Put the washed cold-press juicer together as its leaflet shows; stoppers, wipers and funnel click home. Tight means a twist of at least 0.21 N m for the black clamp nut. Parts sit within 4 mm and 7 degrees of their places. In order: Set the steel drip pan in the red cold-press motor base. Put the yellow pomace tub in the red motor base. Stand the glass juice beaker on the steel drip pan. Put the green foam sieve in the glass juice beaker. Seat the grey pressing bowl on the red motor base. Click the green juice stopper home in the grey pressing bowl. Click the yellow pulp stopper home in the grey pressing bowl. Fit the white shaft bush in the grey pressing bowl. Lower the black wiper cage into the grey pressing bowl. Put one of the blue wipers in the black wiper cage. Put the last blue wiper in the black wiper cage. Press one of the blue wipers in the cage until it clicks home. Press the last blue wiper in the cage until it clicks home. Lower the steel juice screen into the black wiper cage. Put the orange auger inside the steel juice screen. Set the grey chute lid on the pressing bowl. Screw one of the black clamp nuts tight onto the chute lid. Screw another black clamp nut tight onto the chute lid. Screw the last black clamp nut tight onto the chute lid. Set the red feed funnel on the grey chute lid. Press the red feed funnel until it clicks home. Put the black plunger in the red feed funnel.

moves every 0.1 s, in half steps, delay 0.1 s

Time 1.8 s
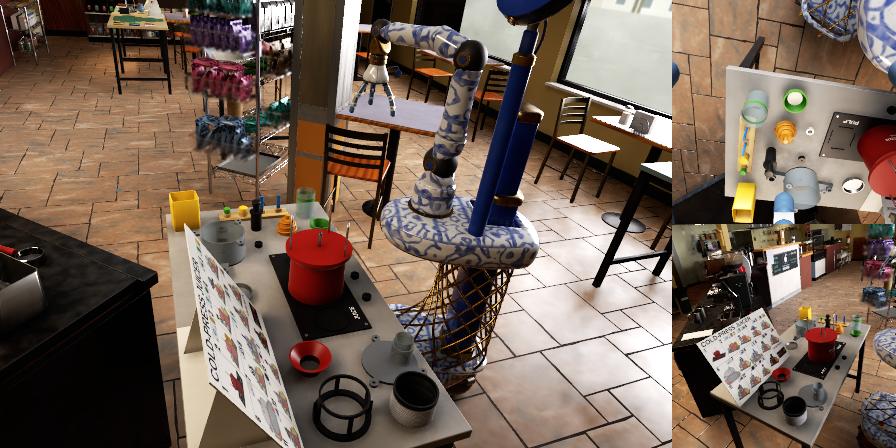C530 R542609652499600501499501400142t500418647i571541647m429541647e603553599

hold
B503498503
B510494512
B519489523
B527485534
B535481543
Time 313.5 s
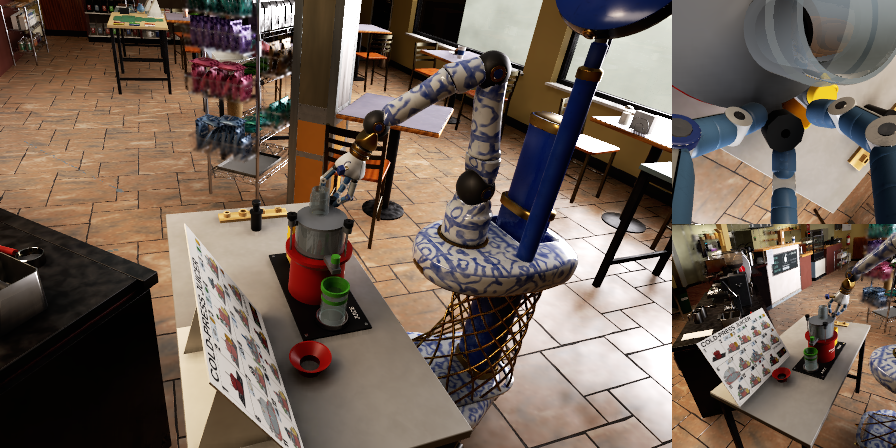C530 R511650551460591490434479573031t500478646i522514648m481511646e606553560

R494500505500404500500m500499500
R494500505500400500500t500502499
R494500505500394500500e422518488
R492500501499392502500i504499500
R491500499500392500500
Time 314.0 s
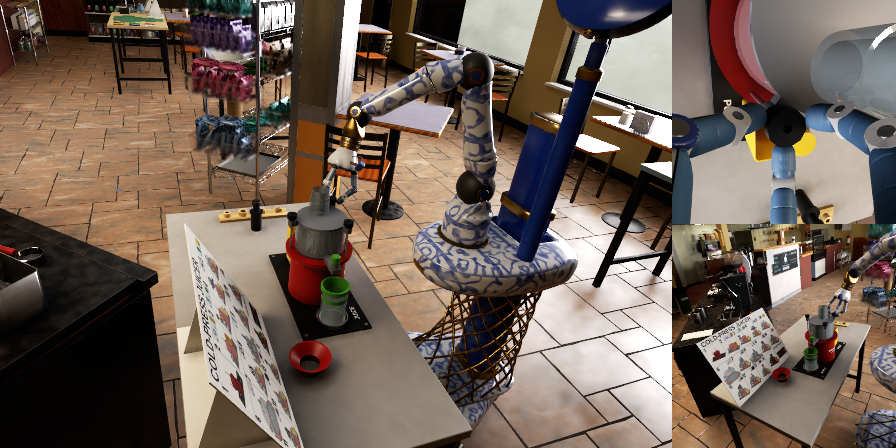C530 R511650552480591465402479502029t500478645i519514647m481510646e594556559

R493502500500392500500t500502500i505500501
R491502499500390500500i502500501
R492502497500392500500i500500501
R495502496500394500500i499500500
R497500498501414498500
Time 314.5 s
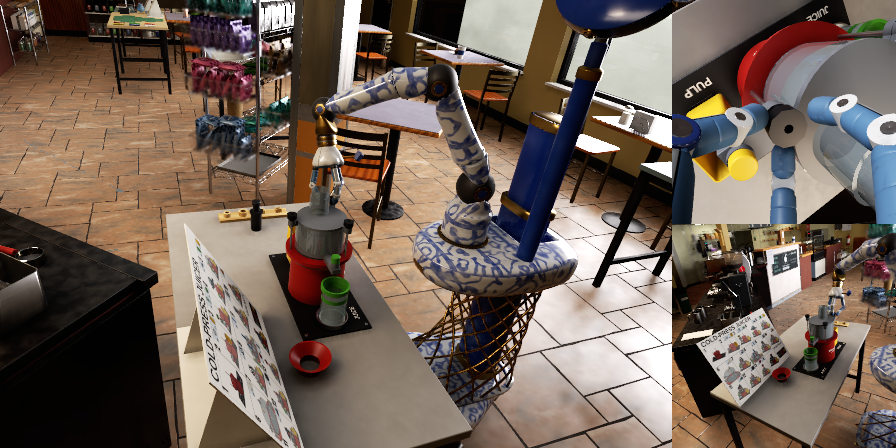C530 R510651551522592467456479413030t500480645i524513648m481510646e570567558

R497500498501440498500
R500500497500466500500
Rt500499500
R500500500t500498501i499500500m499501501
hold
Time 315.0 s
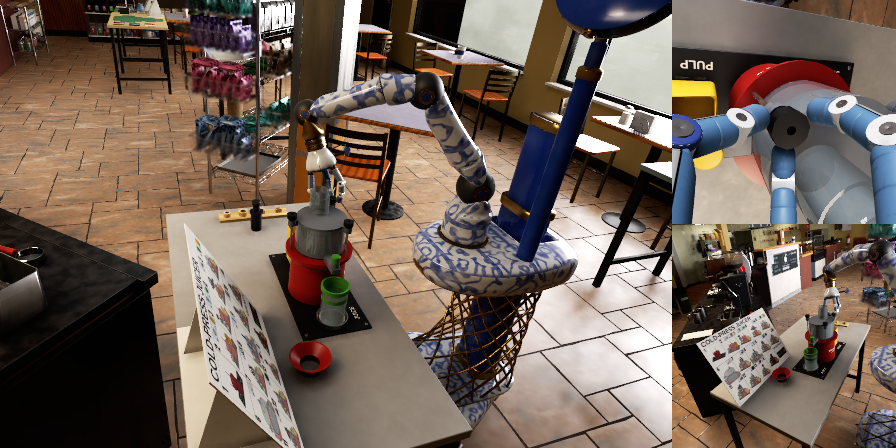C530 R510651551533592478493480402029t500480645i523513648m481510646e566569557

Rt500497502i497498499
R503500500t500502501i494496499m504498500
R504500498500502500500t500503501i494496499m504498500
R503500500500504500500t500505500i499499499m504498500
R500500500500506500500t500501500i498499499m501500500
R500500500500520500500t500506497i491495496m507496496
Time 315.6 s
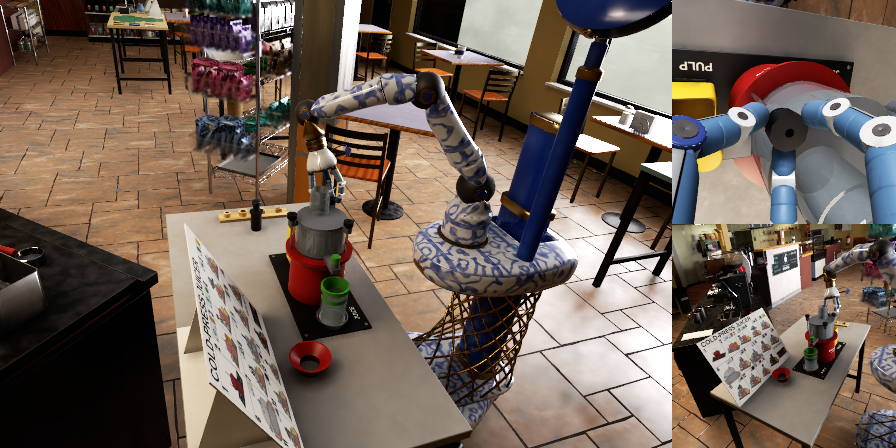C530 R510651551533592478491480402026t500480647i520511647m483510647e566569557

R503500500500540500500t500510495i484491493m513492493
R505500504500568500500t500513493i481490490m516490491
R505498504500590500500t500513494i482491491m515491492
R506498502500602500500m514492492
R507498500498606499500
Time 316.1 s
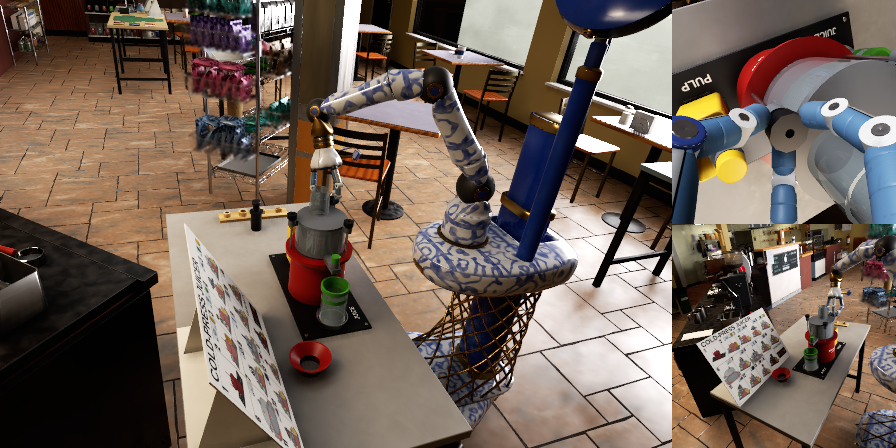C530 R510651551518592465446480418023t500481646i518510647m485509646e573565558

R507498500498606499500
R506498499500604500500
R507498497500604500500
R505498496500604500500
R504498495500600500500
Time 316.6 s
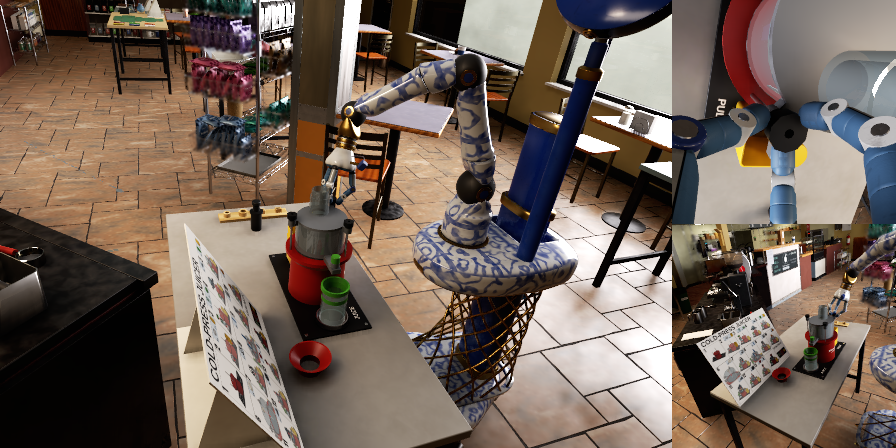C530 R511651551476591467403479512023t500481646i518510646m484508645e598554559

R504498495500592500500
R502498494500588500500
R499498494500584500500
R499498494499580502500
R499498494499582502500
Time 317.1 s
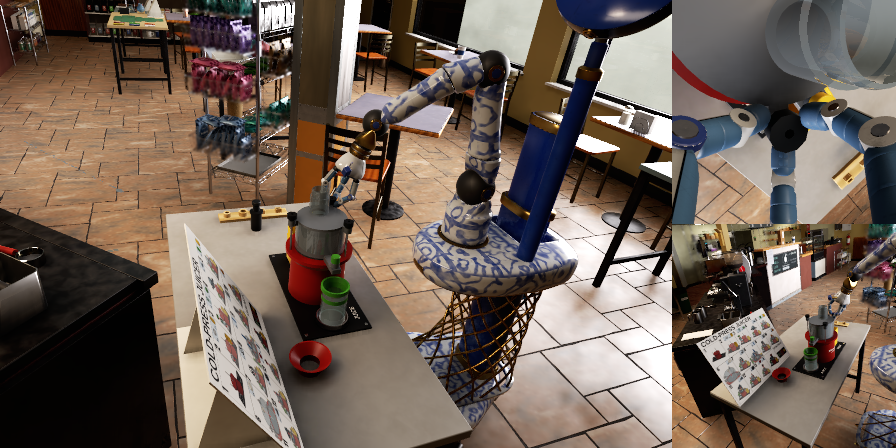C530 R511651551460591492439479576023t500481646i518510646m484508645e607553560

R496500495500586500500
R495500496500584500500
R494500498502566501500
R494500501502546501500
R496500502502524501500
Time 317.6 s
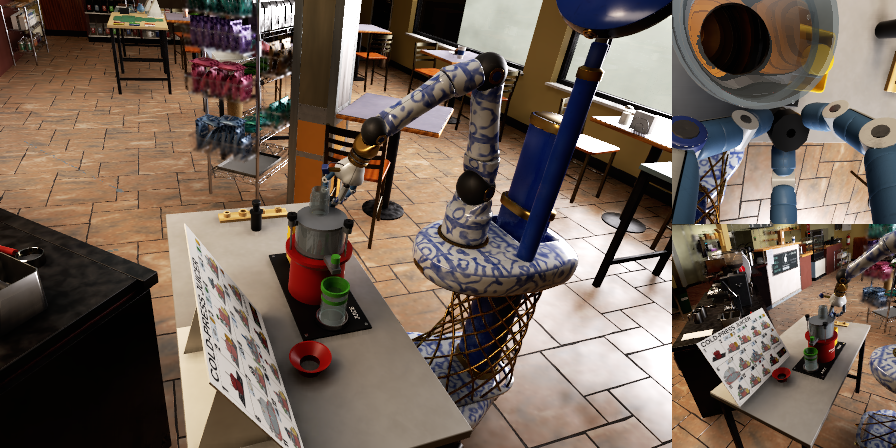C530 R512651550464591520504481598022t500483645i518512647m484509646e603554555

Rt500509496i483488489m516493492
hold
hold
R496498505500500500500t500506498i489492494m511495495
R495496506500494500500t500501500i497498499m503499499
R497496508503474500500t500499500i501501500m500501500
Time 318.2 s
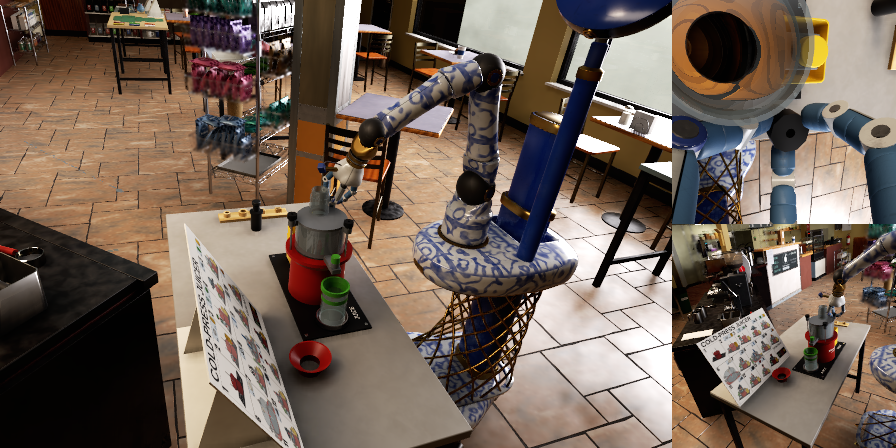C530 R511651550466591522513481597023t500482645i518512647m483508646e602554554

R497498508503450500500i502501500m500501499
R499498509500432500500t500499499i503501500m500502499
R500500510500420500500t500499499i503501500
R500500510500418500500i502501500m501502500
R500500507500418500500
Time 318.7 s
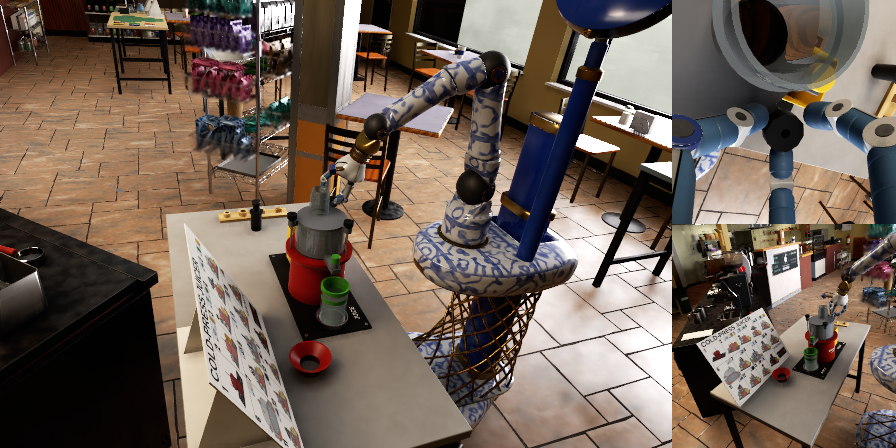C530 R511650551458591502459480589029t500479645i520513647m481510645e607553560

R498500506500416500500
R497500508500412500500
R494500508500406500500
R494500505500400500500
R492500504498396499500t500502500e422520488
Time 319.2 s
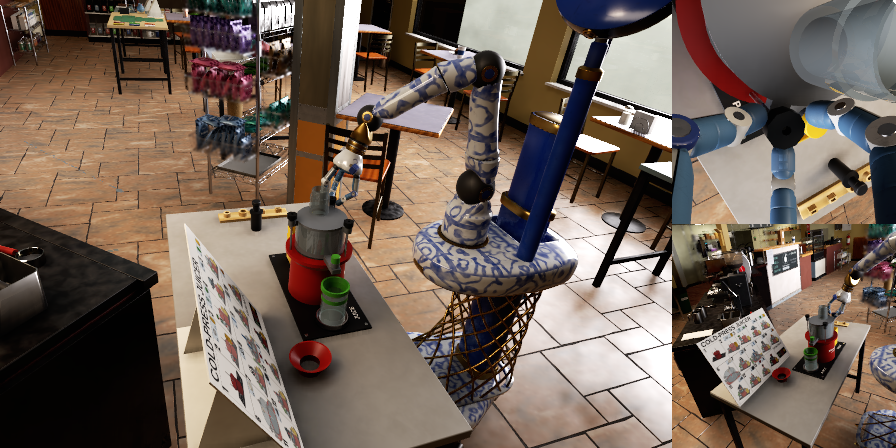C530 R511650552468591475410479538030t500478645i521514647m481511646e602554560

R493502503498394499500t500502499e412528488
R493502500500392500500
R493500500500392500500
R493500500498394499500t500501500
R492502497498396499500
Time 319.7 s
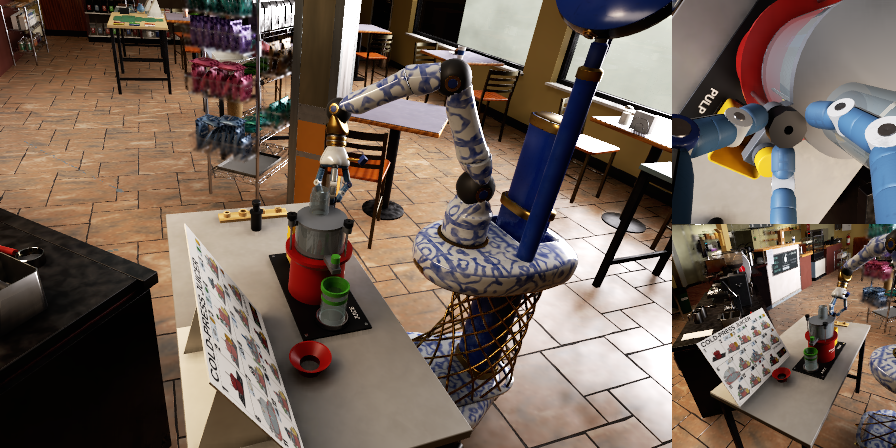C530 R510650552507592461426479437029t500479645i521514647m481511646e576563558

R494502495500396500500
R497502498500414500500t500499501m499500500
R500500497500440500500
R500500497500468500500
Rt500499500m500501500
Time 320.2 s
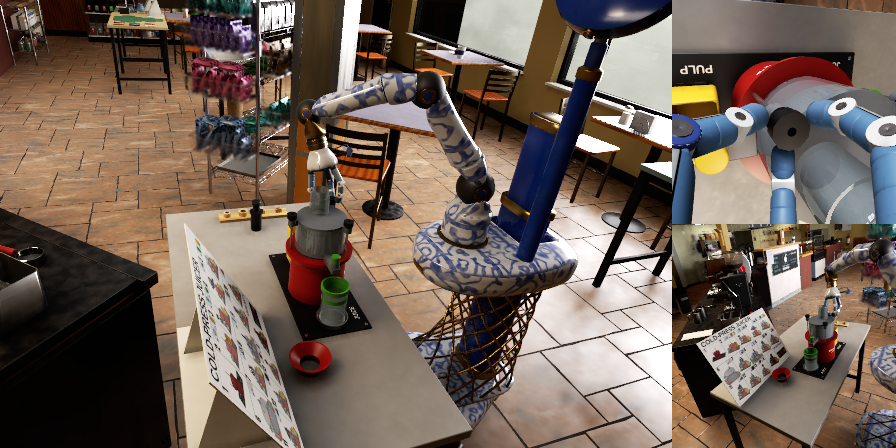C530 R510651551532592477488480403030t500479645i521514647m480511646e567569557

Rt500498501i500499500m499501501
hold
Ri499498500m500501501
Rt500504500i495496499m504498500
R501500498500502500500
R504500498500504500500t500505500i499499499m504498500
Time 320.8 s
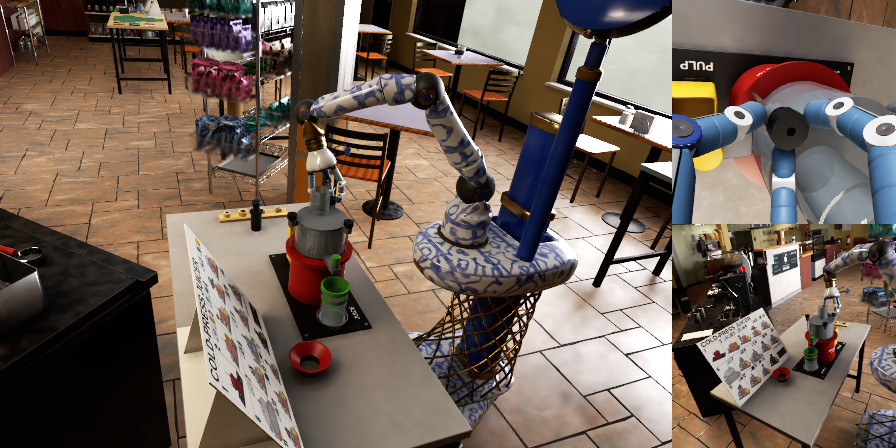C530 R510651551533592478492480402026t500480646i520511647m482510646e566569556

R503498500500506500500t500499500m504498500
R500500500500520500500t500503499i494497498m505498498
R502500501500540500500t500509496i488493495m511494494
R505500504500566500500t500511496i487493495
R505500504500590500500m510494495
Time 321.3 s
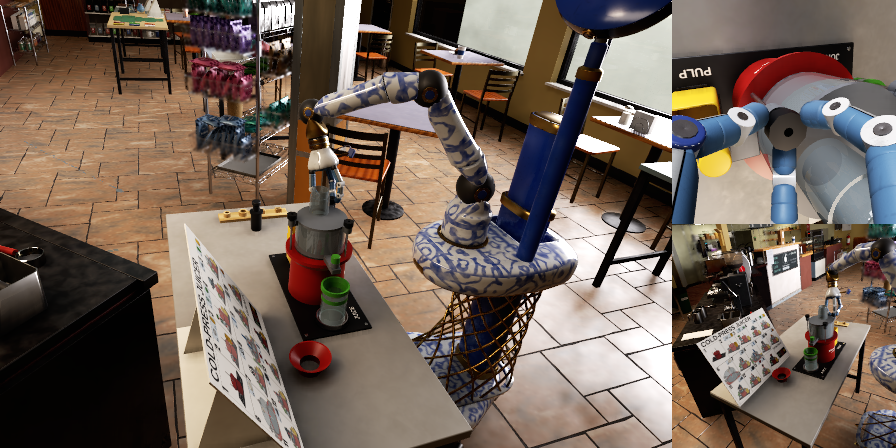C530 R510651551527592471470480407024t500480646i519510646m484509646e568568557

R506498502500604500500t500510496i487494495m510493495
R506498502500606500500t500510495i486493493m511492493
R507498500498604499500t500512494i484493492m513491492
R506500499500604500500t500513494i483492492m514490492
R506500499500604500500i484493492
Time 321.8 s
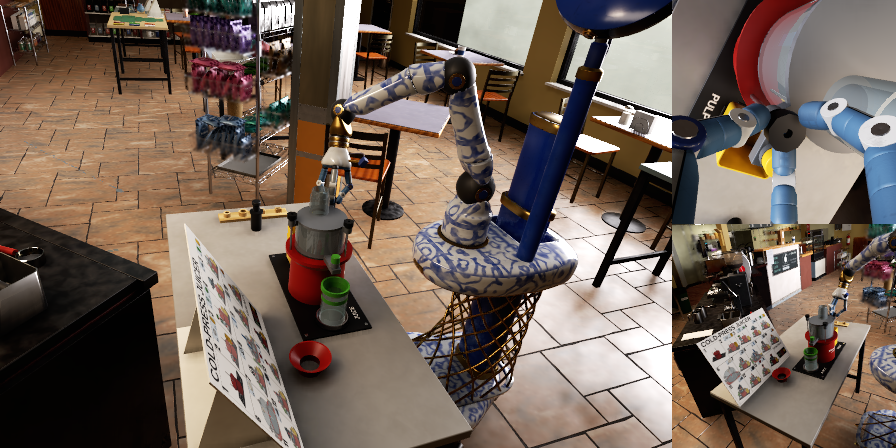C530 R511651551491591461406479473023t500481646i518509646m484509646e585559559

R507498497500606500500m514490492
R505498496500600500500
R502498497500592500500
R501498496500588500500
R501498496499584502500
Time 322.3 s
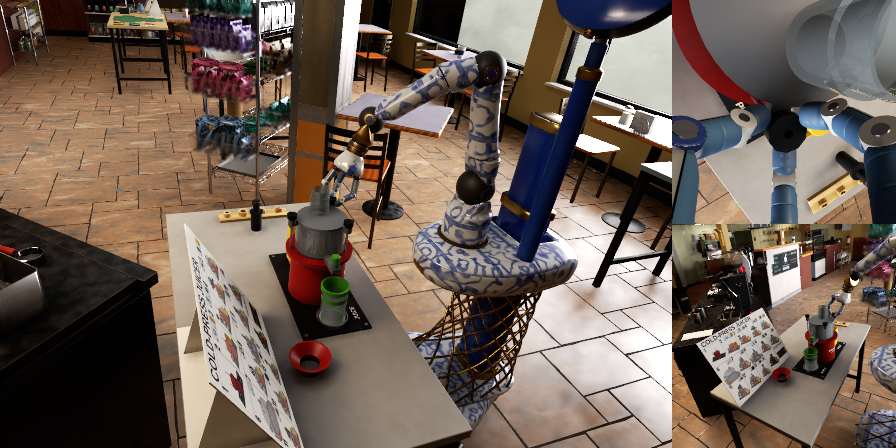C530 R511651551463591483423479560023t500481646i518509646m484509646e604553560

R501498496499580502500
R501498496498582499500
R499500494498586499500
R498500496500584500500
R497500498502568501500t500510495i482493491m514488491
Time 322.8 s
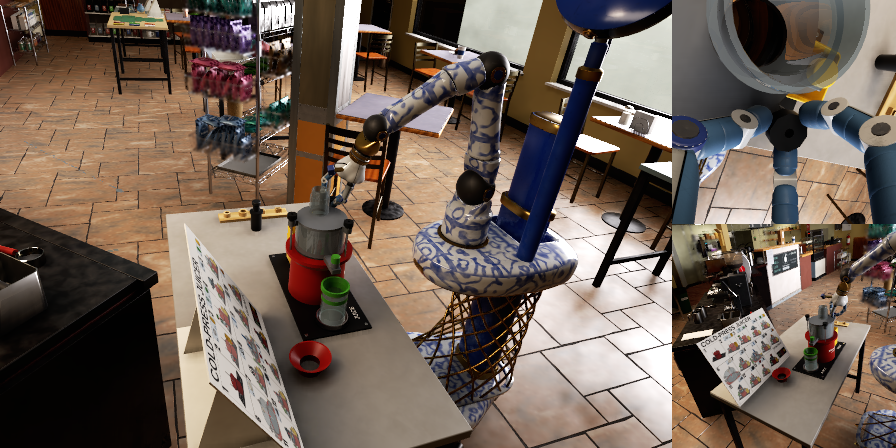C530 R511651550462591513486481597022t500482645i519509646m484510646e605553557

R497500500502546501500
R499500502500524503500
hold
Rt500511496i483494492
hold
Rt500507497i488496495m510492494
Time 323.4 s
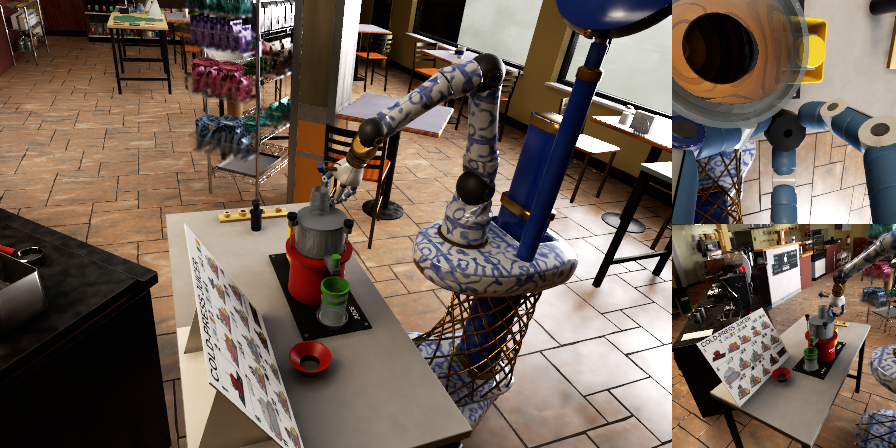C530 R511651550466591523514480597022t500482645i518510646m484509646e601554553

R499498502500498500500t500502499i497499499m502498499
R499498502500490500500t500499500i501500500m499500500
R500498503500468500500t500499500i501501500m499501500
R502498504500446500500t500498500i502501500m499501500
R503500507500430500500i502501500
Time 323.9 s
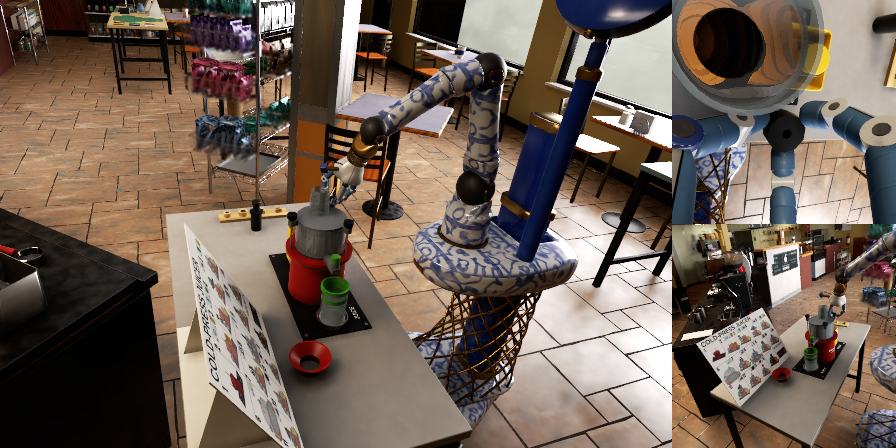C530 R511650550463591517498481598027t500479646i519510647m481510647e603554555

R501500506500420500500t500499499
R501500506502416501500
R499500504502418501500
R498500506500418500500t500499501i501501500m498501500
R496500505500412500500
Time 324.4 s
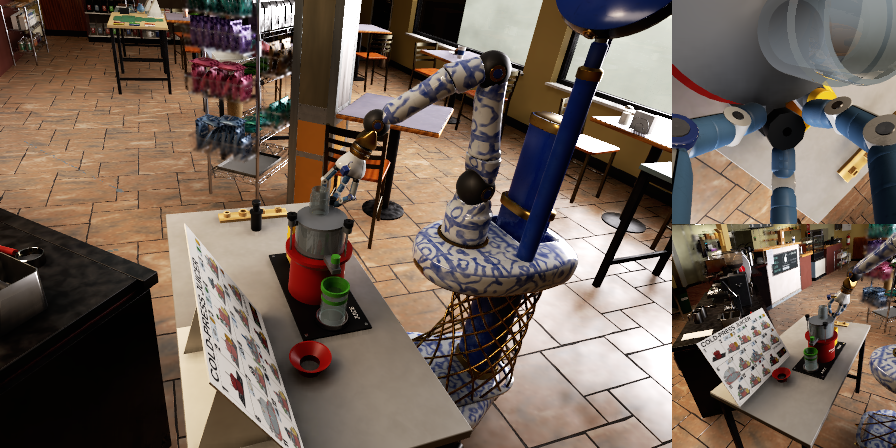C530 R511650551461591486427479565030t500478645i521511647m481511647e606553560

R496500505500408500500t500499501
R495500504500402500500
R493500503500396500500m500501500e422520485
R493502500500394500500t500499500
R494502498500392500500
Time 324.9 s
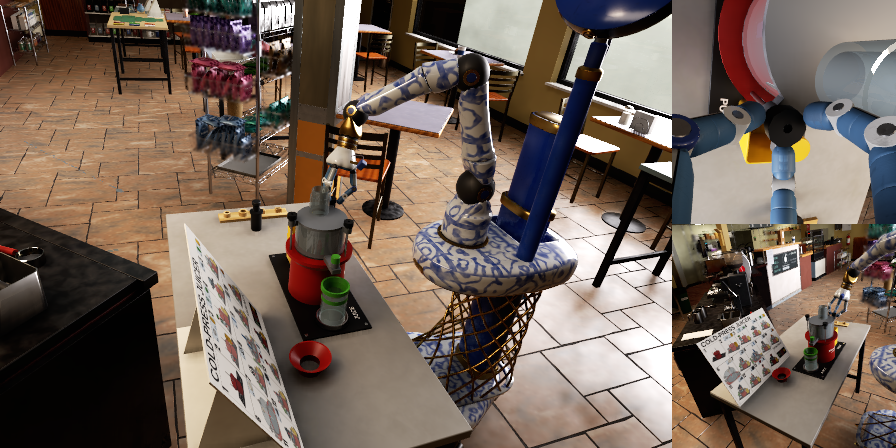C530 R511650552484591463403479489031t500477646i520512646m479512647e593556558

R493502500500392500500
R494502498500394500500
R495502496500396500500
R495500496500396500500
R497500498500416500500
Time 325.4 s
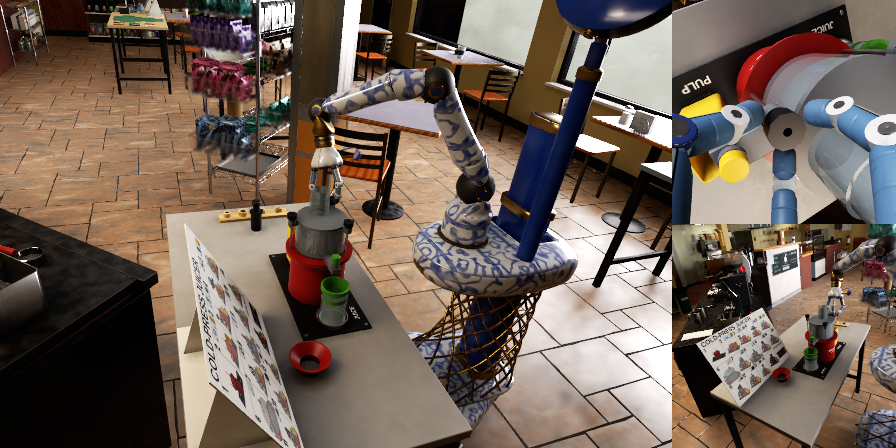C530 R510651551523592468458479412032t500476646i521512647m479512647e572565557

R498502499500444500500
R501502498500470500500m499500500
R500500497
hold
R500500500
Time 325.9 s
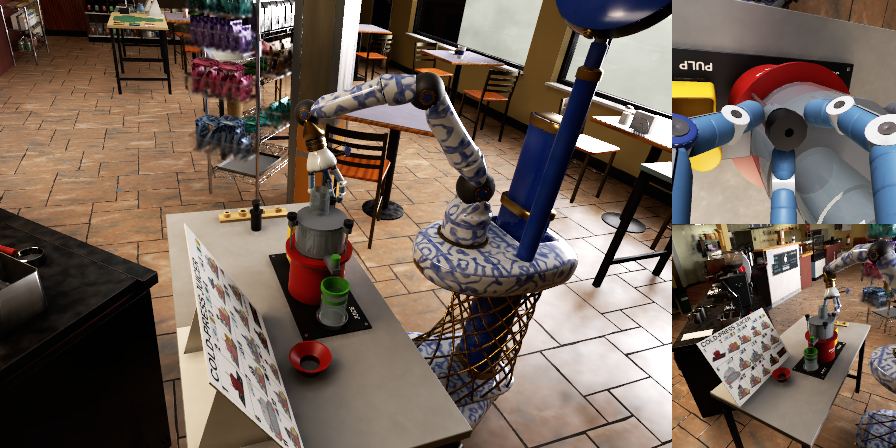C530 R510651551533592478493480402032t500476646i521512647m480511646e566569556

Ri498500500m500501501
R500500500500502500500t500504501i495498500m503499501
R500500500500504500500
R500500500500504500500t500504500i499500500m504498500
R500500500500506500500t500503500m505497500
R502500501500522500500t500501500m503498500
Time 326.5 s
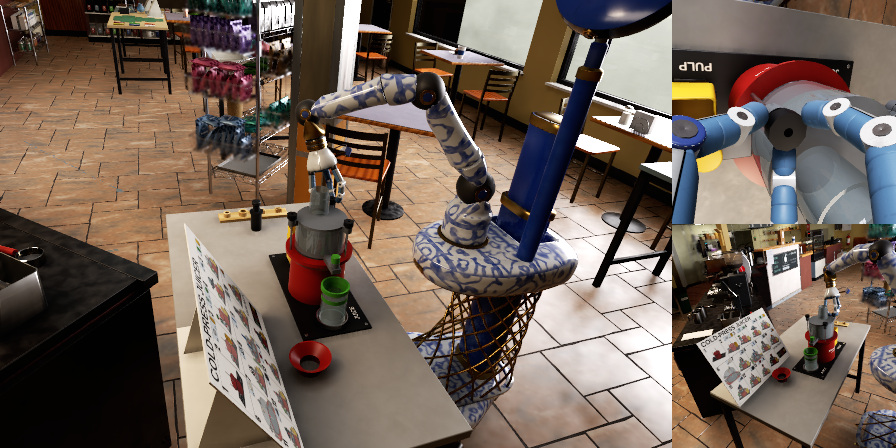C530 R510651551533592478490480403027t500479647i520511647m483510647e567569556

R502500501500542500500t500505498i492495497m505497497
R503500502500568500500t500510496i486492494m510493494
R505500504500592500500t500511495i485492493m511492493
R506500505500604500500e560464499
R506498502500606500500t500512494i485492492m512491493
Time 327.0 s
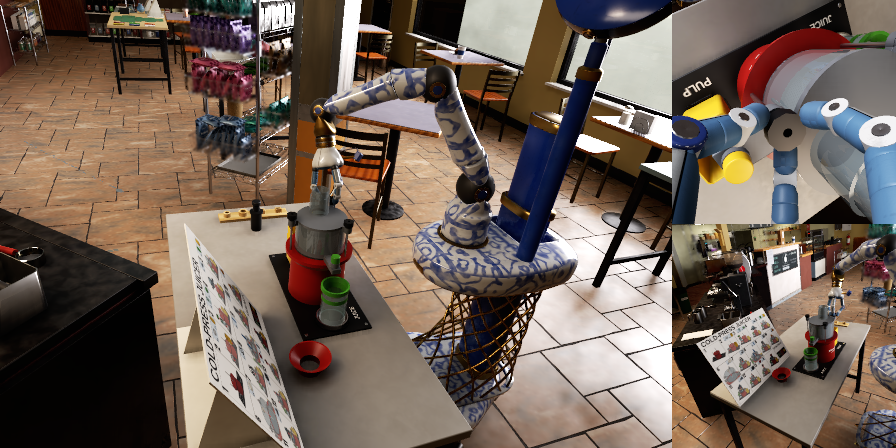C530 R511651551510592461429479432023t500481646i519511647m485510646e577563557

R507498500500606500500t500512494i483490491m513490492
R507498500500604500500t500513494m514490492
R507498497498604499500i483490491
R505498496498604499500
R505498496500598500500
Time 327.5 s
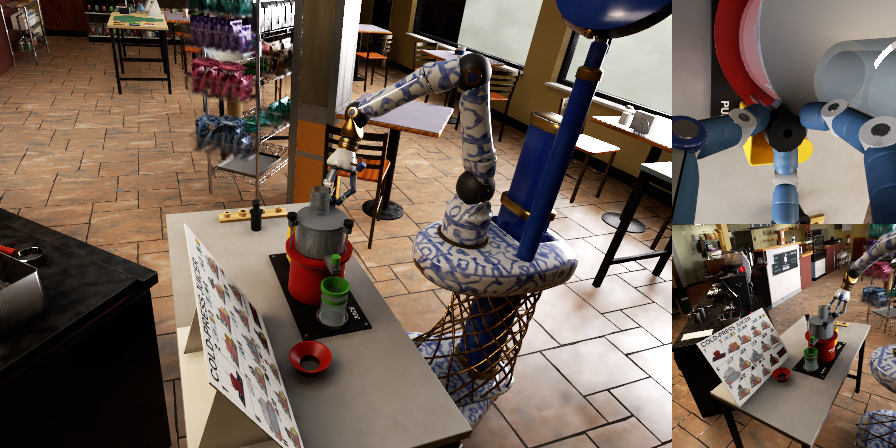C530 R511651551473591470405479524023t500481646i518510646m485510646e598554558

R504498495500592500500
R504498495500588500500m513488491
R502498494500582500500
R500498493500578500500
R499498494500580500500
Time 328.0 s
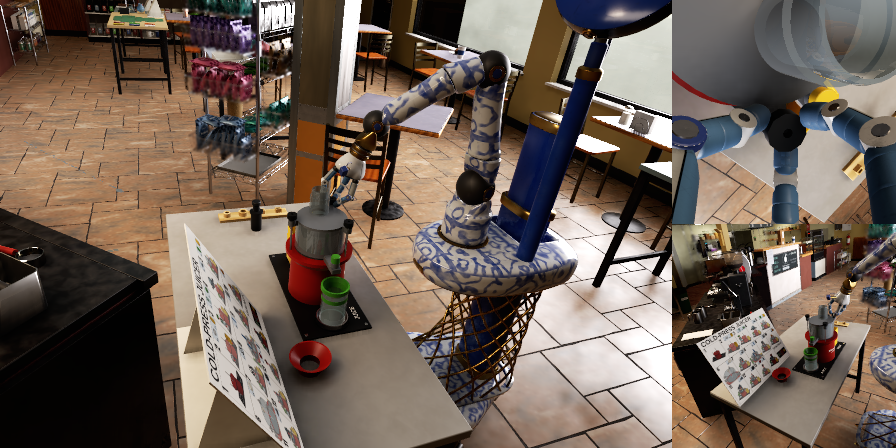C530 R511651551459591498452480586022t500481646i518511647m485510646e607553559

R497500493502584501500
R496500495503580500500
R495500496503564500500
R496500499502544501500t500510497i481490490m512486492
R497500500502522501500
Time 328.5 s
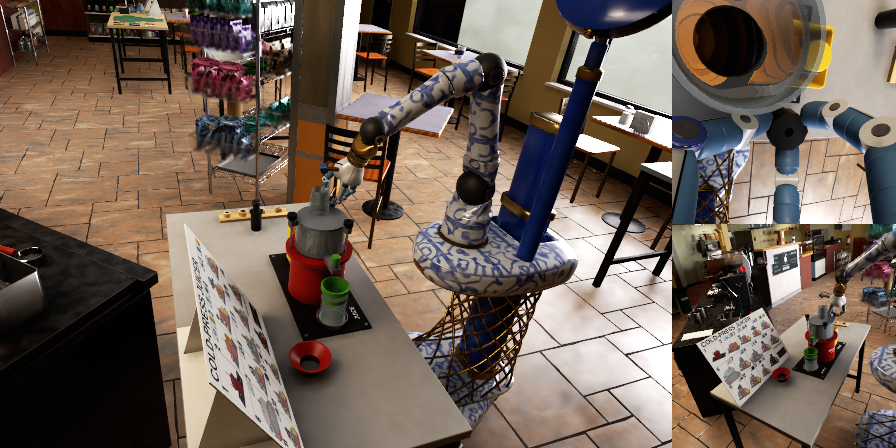C530 R511651550465591521509481598022t500483645i519511647m485511646e603554554

hold
hold
R496500502503498500500t500509496i484491491m513489492
R496498502503492500500t500504498i493496497m505495497
R498498503503472500500t500499500i501500500m500501500
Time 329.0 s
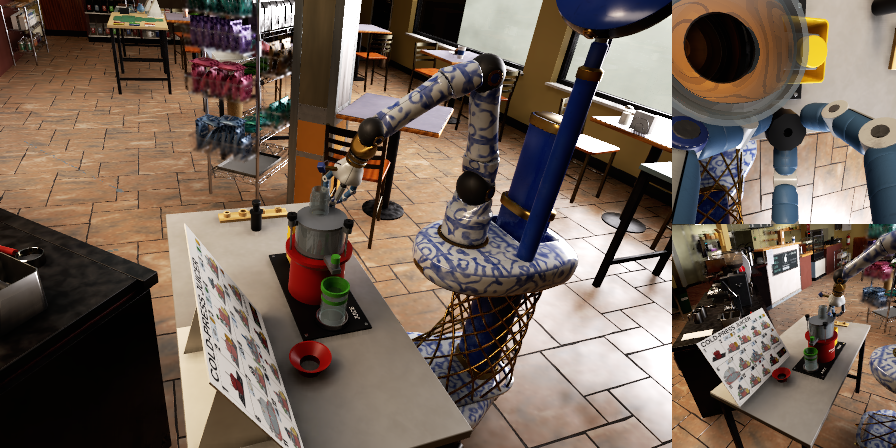C530 R511651550466591522513481597022t500482646i517512647m484510647e601554553

R499500504502450501500i502500500m500501500
R501500506502432501500t500499500i503500500m500501500
R500500507500420500500t500498500i503501500m500501500
R500502507500418500500t500497500m499502499
R500502507502420501500t500497500
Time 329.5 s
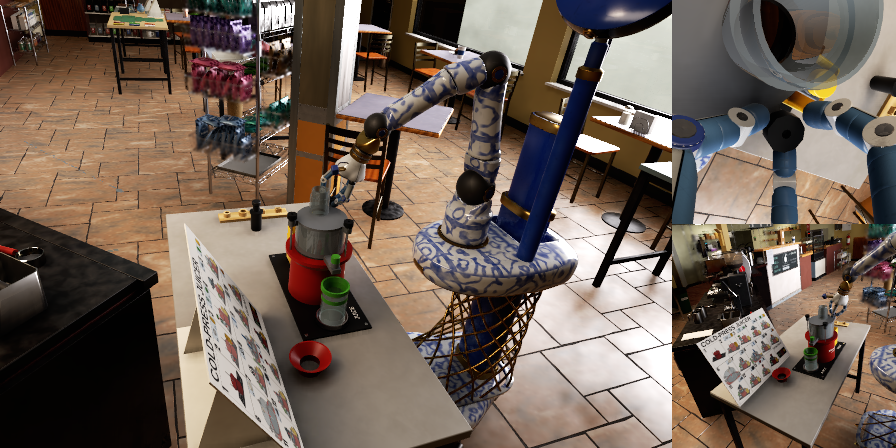C530 R511650550458591498453480586029t500479646i521513647m481512647e607553559

R500500507500420500500i501501500
R498500506501416498500
R496500505500410500500m498500500
R495500504500404500500t500499500i500499499
R492500504500398500500i500499500
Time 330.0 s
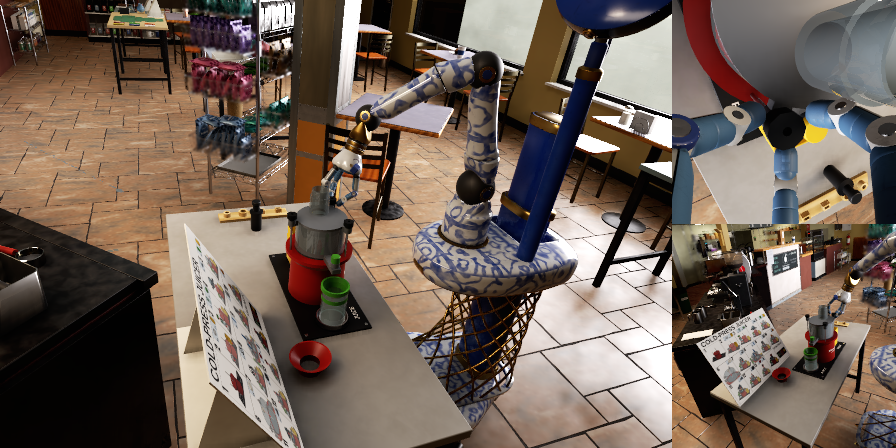C530 R511651551470591473408479533032t500477646i521514647m480513646e602554559

R492502501500394500500
R494502498500394500500
R494502498500392500500i503500500
R493502500500394500500i501500500
R494502498500396500500t500500501e430540491
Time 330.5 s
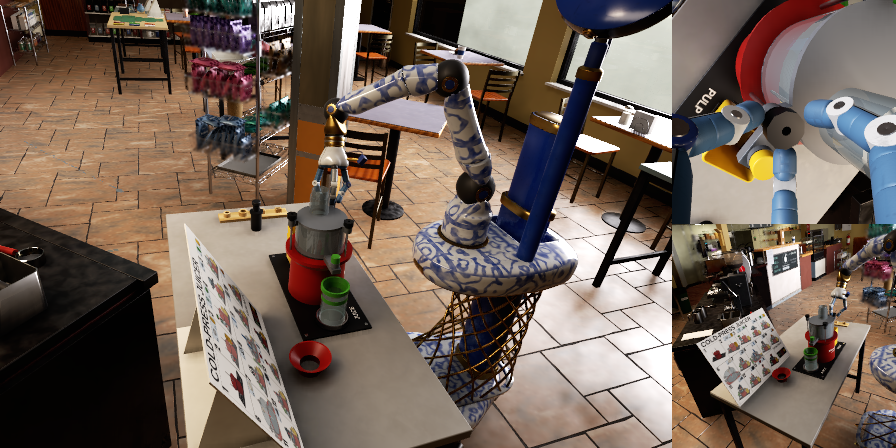C530 R510651551510592461429479432033t500476646i522512647m479513646e577563558

R495502496500394500500m500499500
R496500495500408500500
R498500499500436500500
R500500500500462500500
Rm499501501
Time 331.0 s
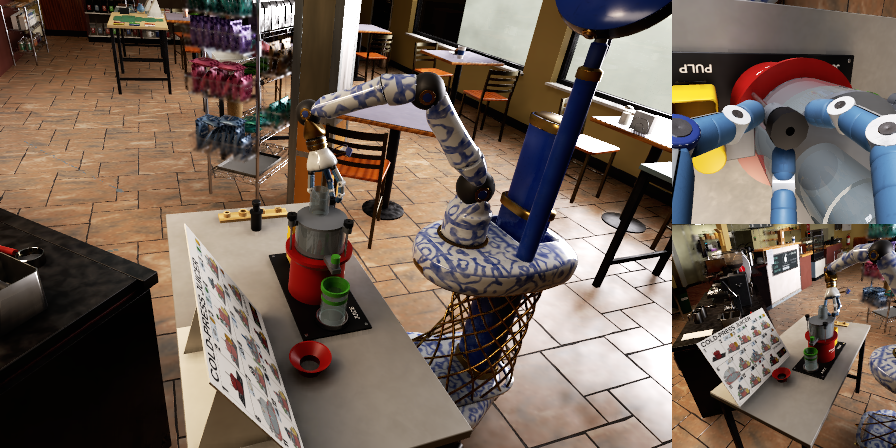C530 R510651551533592478491480402032t500476647i522512647m479511646e566570556

hold
R501502498500500500500
hold
Rt500506500i495497500m503498501
R501500498500504500500
R502500497t500506500i495497500m503498501
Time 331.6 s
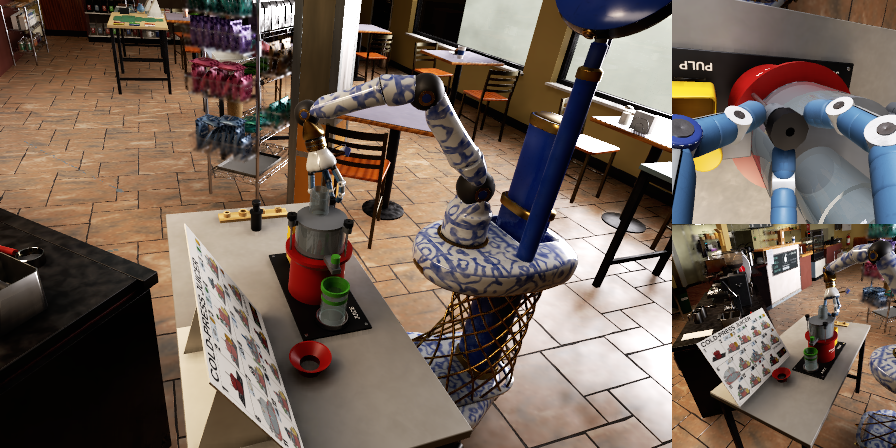C530 R510651551533592478492480402028t500479647i520512647m481510646e566570556

R501500498500504500500t500502499i498499499m501500500
R501502498500516500500t500506497i492496496m507497496
R503502500500536500500t500511495i486492493m513493493
R503500502500562500500t500515493i482491491m516491491
R506500502500586500500m515491492
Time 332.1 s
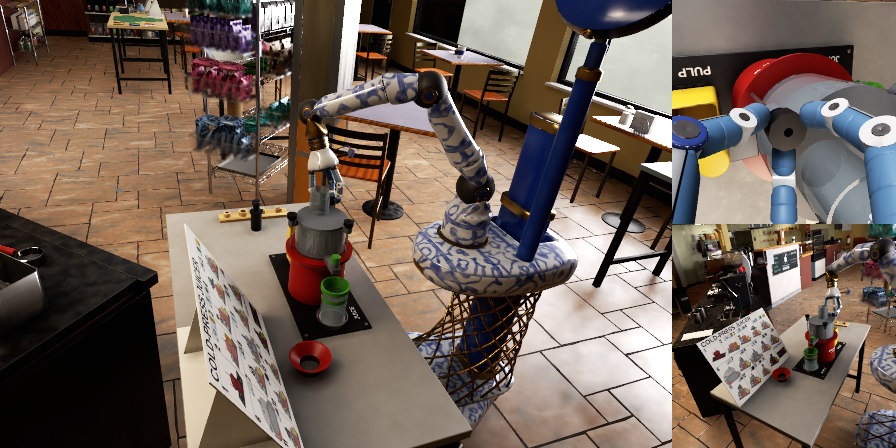C530 R510651551528592472472480406023t500481647i518510647m484509646e568568556

R506498502500600500500t500510496i488494495m510494496
R507498500498606499500t500511495i487493493m511493494
R507500497498606499500t500512494i485491492m513492493
R507500497500606500500t500514494i484491491m515491492
R505498496500606500500
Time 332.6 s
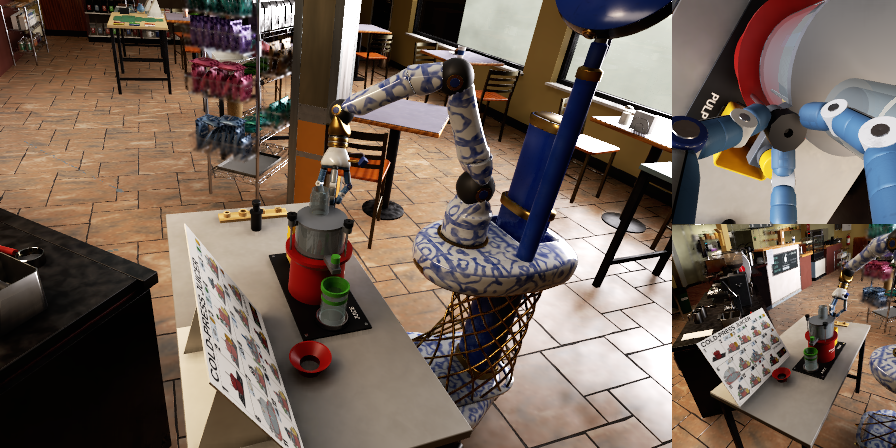C530 R511651551493591460407479469023t500481646i518510646m483509646e584559558

R506498495500606500500
R505500494500600500500
R502500494500592500500
R500498493500588500500
R500498493499584502500
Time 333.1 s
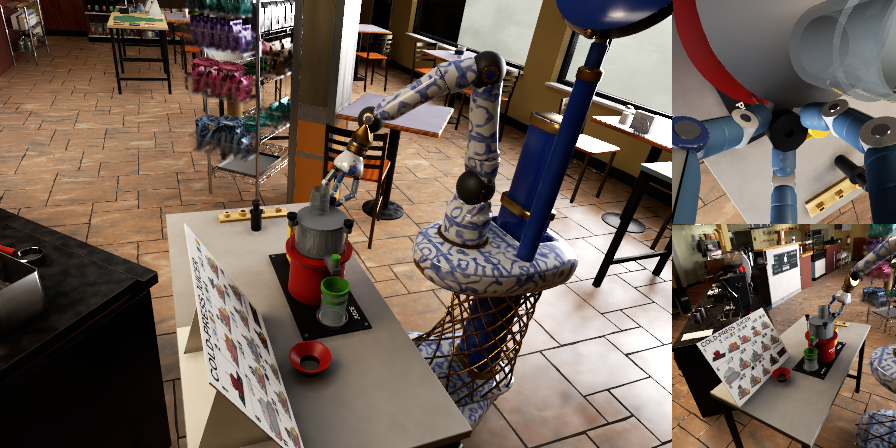C530 R511651551464591482421480557023t500482646i518511646m484509646e603554559

R499498492500580503500
R497498493502580501500
R496500492500582500500
R495500494502584501500
R492500497502570501500t500509495i482489490
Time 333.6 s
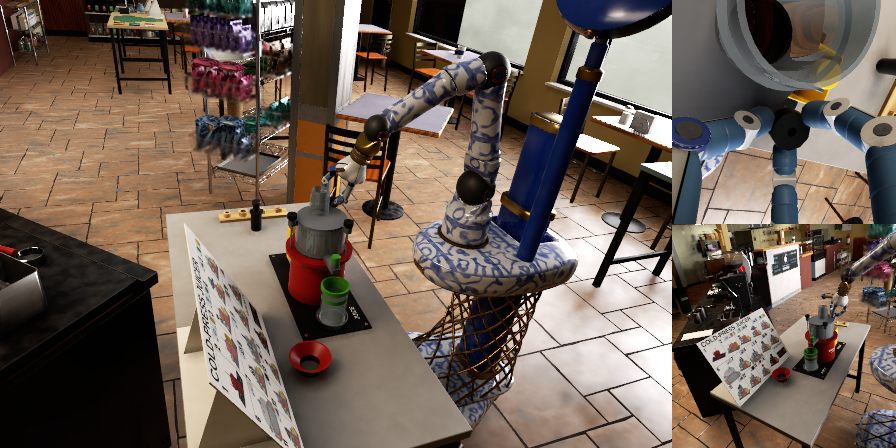C530 R512651550462592514491481598021t500485645i520511647m485509646e604554556

R493500500502550501500
R494500501503526502500t500508497i480489490
Ri479489489m513492493
hold
Ri481490490m514493493
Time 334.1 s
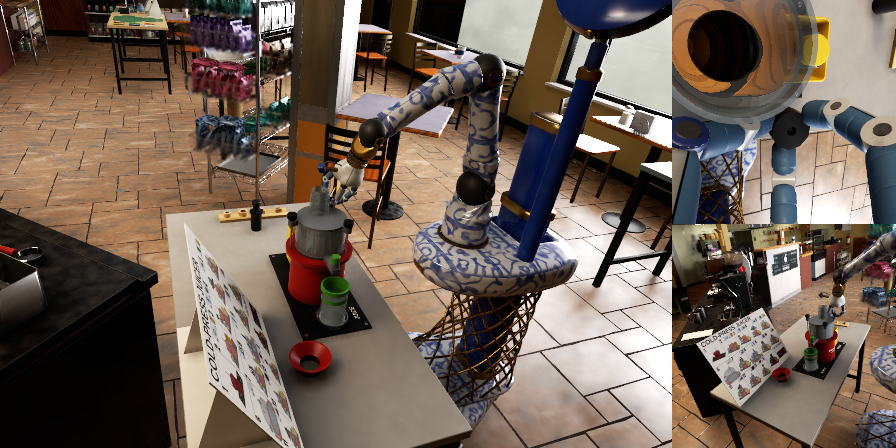C530 R512651549466591523515481597021t500484645i520511647m485509646e601554553

R495500504t500507498i485492493m511495495
R494498505t500502499i495497498m504498498
R491496509502492501500t500499500i501500500m499500500
R491498509502472501500t500499500i501501500
R494498508502450501500t500499499i503501500m500501499
R497500508502430501500t500499499i503502500m501503499
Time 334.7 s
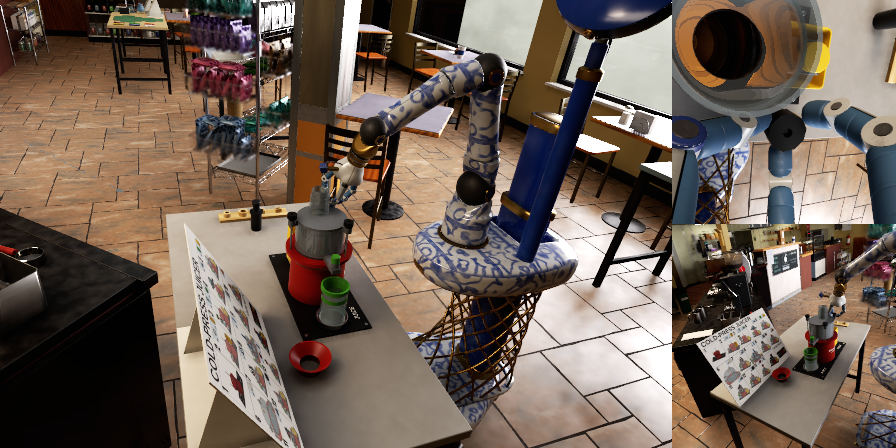C530 R511650550463591518501481598026t500481646i520512647m480508646e603554554

R497500510502418501500t500499499m501504499
R499500509503416500500t500499500
R499500509503416500500
R497500508500416500500
R495498506500412500500t500502499m500499500
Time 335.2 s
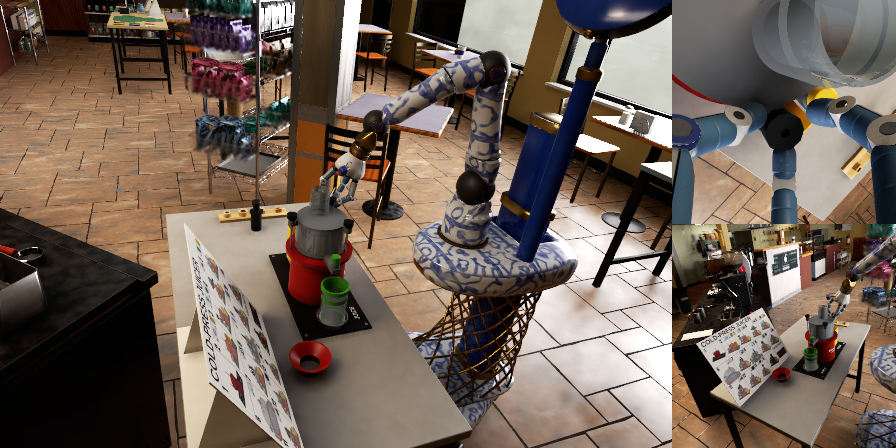C530 R511651551461591487429480568031t500478646i523513647m481511645e606553560

R494498505500406500500
R494500505500402500500
R491500506499396502500t500503499i500499500e425518485
R492500501499392502500
R491500499500392500500i504499501
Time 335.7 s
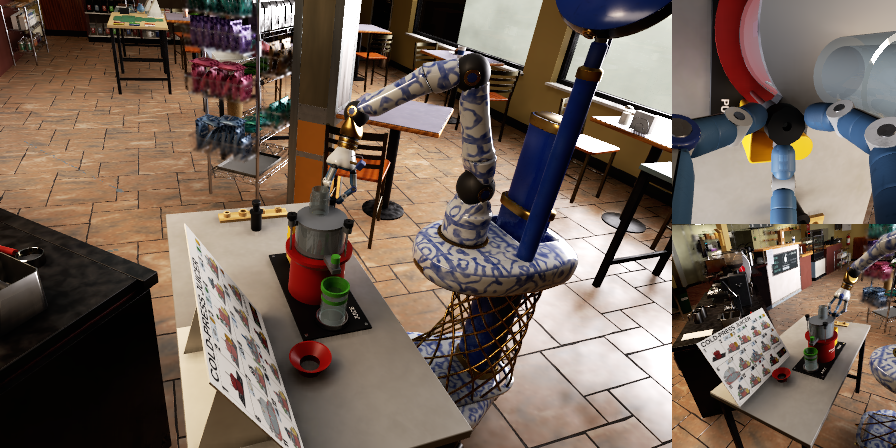C530 R511651552482591463402479494028t500479645i520513646m481510645e594556558

R490500500500390500500t500503499i504500501
R490502500500390500500
R491502499499392502500i500501500
R492502497499392502500
R495500496500408500500t500503499
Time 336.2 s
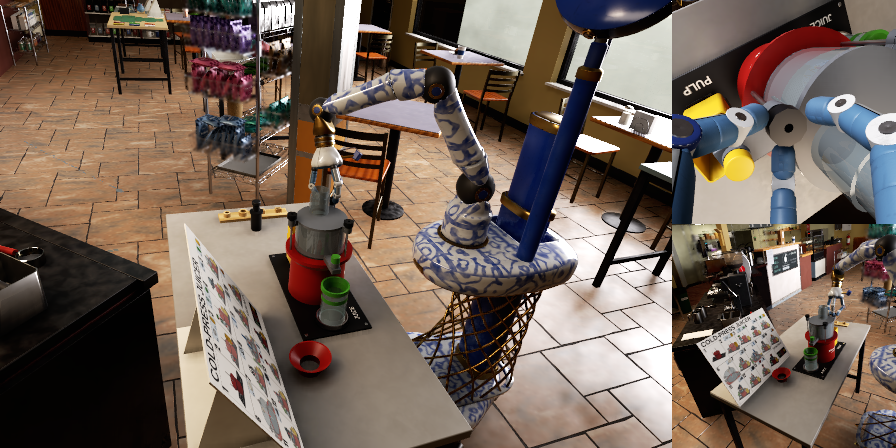C530 R510651552521592466453479414029t500480645i523512647m481510645e573565557

R498500496500436500500
R501500498500464500500
R500500500500486500500t500501499
hold
hold
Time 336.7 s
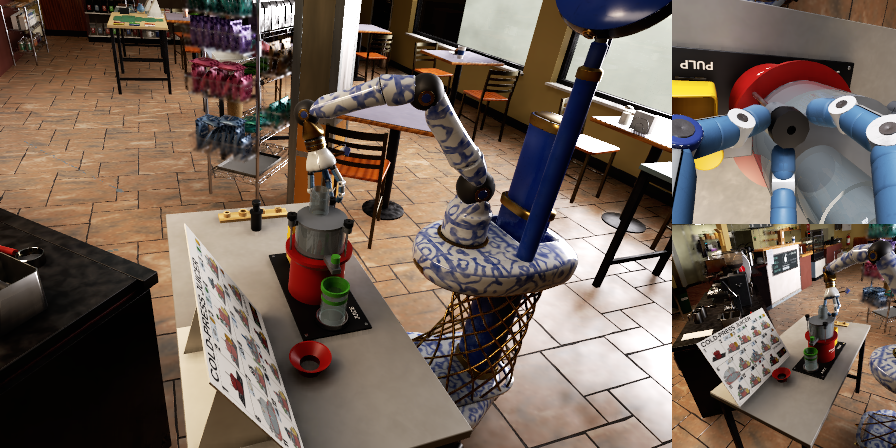C530 R510651551533592478493480402029t500481644i523513647m481510645e566570556

Rt500497501i498499499m498502501
R501500498500502500500t500496502i494497499m502500501
R504500498500504500500t500496502m502499501
R504498498500504500500i499500500
R501498498500508500500t500498501m503498501
R502500501500526500500m504498500
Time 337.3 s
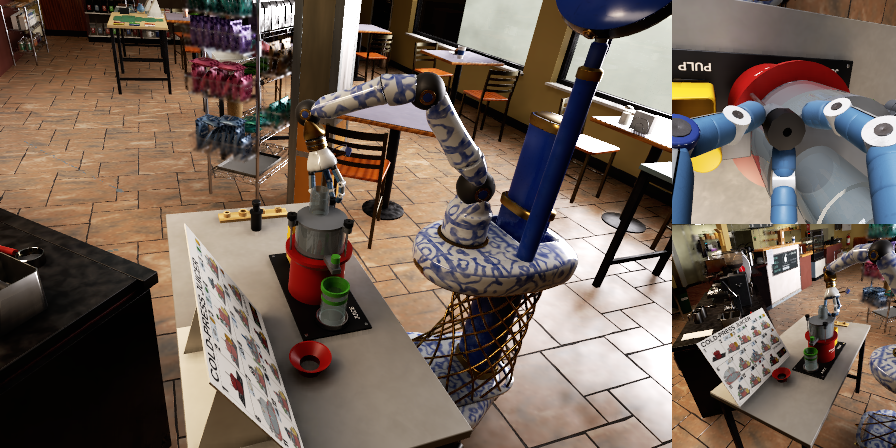C530 R510651551533592477490479403029t500477646i520512647m482510646e567569556

R502500504500548500500m504498500
R504500505500574500500t500503499i496497498m503498498
R505500504500594500500t500508497i490494496m509494495e549468501
R508498503500604500500t500512495i484491492m514490491
R508498503500606500500t500512495i485491492m516489490
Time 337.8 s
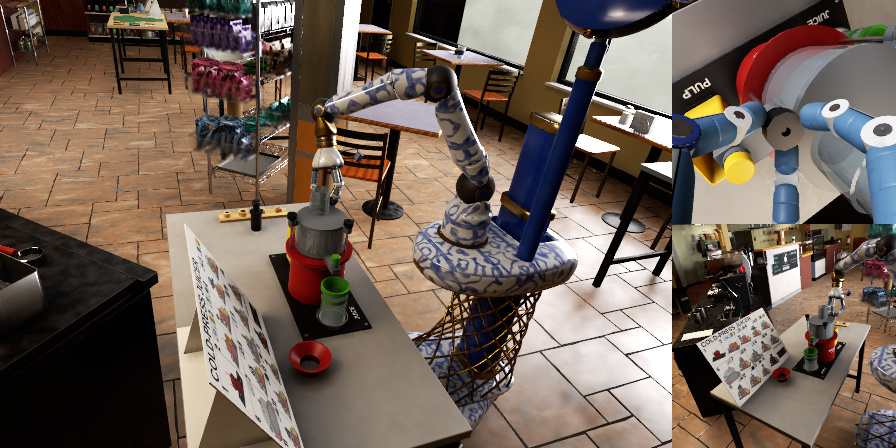C530 R510651551513592462434479428024t500478646i517510646m485511646e574564557

R508498503500608500500i487492493
R509496501500606500500m515489491
R508496499500606500500
R510498497500604500500
R508496496500600500500
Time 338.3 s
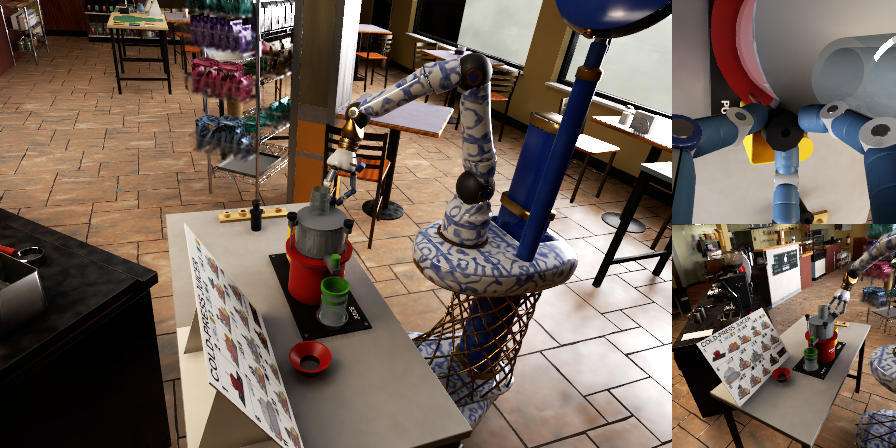C530 R511651551471591471406479526023t500479646i516510645m486511646e599554558

R506496495500592500500
R505496494499586502500
R503496492499582502500
R503496492500580500500
R501498491500582500500
